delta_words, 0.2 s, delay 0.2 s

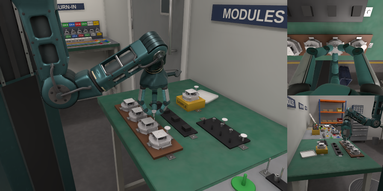R 29 350 641, 0 100 0, -9 0 -100, 16, tips 0 -15 152, 14 8 152, -14 8 152. Base. Camera 429, -1 42 91, 100 2 0

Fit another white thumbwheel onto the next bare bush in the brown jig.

R right 2 down 1 tipaway 0 close 15t500504498i495498497m506497497 B500500500
